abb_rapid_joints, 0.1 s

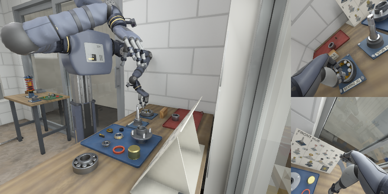R joints 82 31 -63 106 -126 99 -118, 567 -100 419, 0 0 -100, 100 0 0, 96, tips 15 -12 123, 21 106 124, 4 106 125, -13 107 122, -28 104 102. L joints -21 86 -56 139 -27 -62 115, 226 333 85, 0 0 -100, -97 -22 0, 4, tips 15 -32 124, 16 -59 126, 7 -44 68, -10 -41 61, -21 -40 55. Torso joints 820. Base. Camera 965 -471 426, -65 72 -24, 74 67 2
T_ROB_R: MoveAbsJ [81.9,31.2,-62.8,105.8,-126.2,99.3,-117.8], vmax, fine, tool0;
T_ROB_R: g_MoveTo 96.0;
T_ROB_R: Set_thumb [14.9,-12.0,123.1];
T_ROB_R: Set_index [21.1,105.6,124.2];
T_ROB_R: Set_middle [3.9,106.3,125.3];
T_ROB_R: Set_ring [-12.5,106.7,121.6];
T_ROB_R: Set_little [-28.2,104.4,102.2];
T_ROB_L: MoveAbsJ [-21.4,86.3,-55.8,138.6,-27.1,-62.4,114.9], vmax, fine, tool0;
T_ROB_L: g_MoveTo 4.2;
T_ROB_L: Set_thumb [15.2,-32.3,124.4];
T_ROB_L: Set_index [16.0,-59.0,125.9];
T_ROB_L: Set_middle [6.6,-43.9,67.6];
T_ROB_L: Set_ring [-9.9,-41.1,60.7];
T_ROB_L: Set_little [-21.0,-40.1,55.0];
Set_torso [819.8];
Set_base [0.0,0.0,0.0];

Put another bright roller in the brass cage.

T_ROB_L: MoveAbsJ [-21.4,84.5,-55.9,136.7,-27.4,-61.3,114.4], vmax, fine, tool0;
T_ROB_L: g_MoveTo 0.0;
T_ROB_L: Set_thumb [15.8,-38.0,122.9];
T_ROB_L: Set_index [16.8,-53.3,124.2];
T_ROB_L: Set_middle [6.6,-43.9,67.4];
T_ROB_L: Set_ring [-10.1,-41.3,60.4];
T_ROB_L: Set_little [-20.4,-40.1,54.9];
